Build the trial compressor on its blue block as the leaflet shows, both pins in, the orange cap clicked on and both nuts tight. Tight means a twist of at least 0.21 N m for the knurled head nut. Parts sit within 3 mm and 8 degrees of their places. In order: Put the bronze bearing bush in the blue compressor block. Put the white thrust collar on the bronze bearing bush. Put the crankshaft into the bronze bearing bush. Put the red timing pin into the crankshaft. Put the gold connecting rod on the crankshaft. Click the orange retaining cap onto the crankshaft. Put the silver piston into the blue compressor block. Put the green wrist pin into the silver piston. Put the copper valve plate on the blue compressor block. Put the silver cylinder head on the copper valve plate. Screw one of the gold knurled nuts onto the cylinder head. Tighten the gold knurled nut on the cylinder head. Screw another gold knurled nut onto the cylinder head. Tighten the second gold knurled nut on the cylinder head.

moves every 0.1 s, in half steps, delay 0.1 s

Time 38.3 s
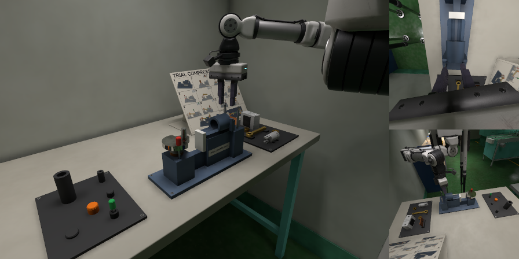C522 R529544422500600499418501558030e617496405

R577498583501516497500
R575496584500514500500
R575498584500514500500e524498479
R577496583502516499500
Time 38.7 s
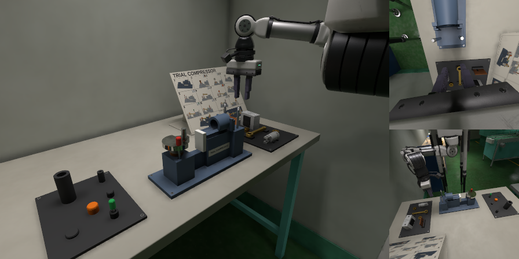C522 R545544439500600499425501566030e624497399

R575502582502516499503
R574514580500514500500
R563542569500512500500e502514499
R544574549502508499500
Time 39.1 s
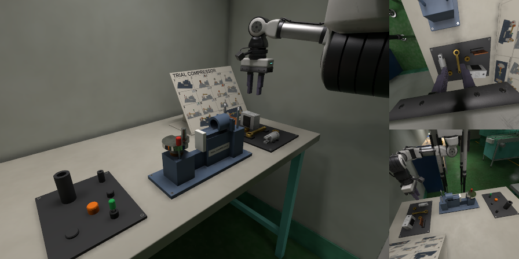C522 R560544456500600499433500574030e627498397

R525598529502504499500
R509610511
R501610502e498554496
R497604499e497546497
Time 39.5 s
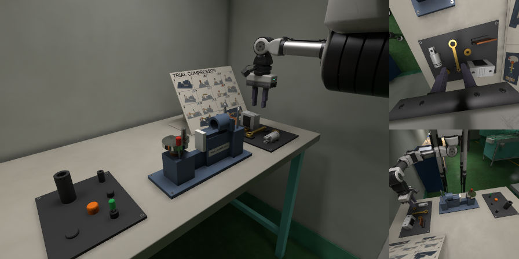C522 R567562463500600499436501576033e627507397

R500584500e497536497
R500560500
R500534500
R500514500
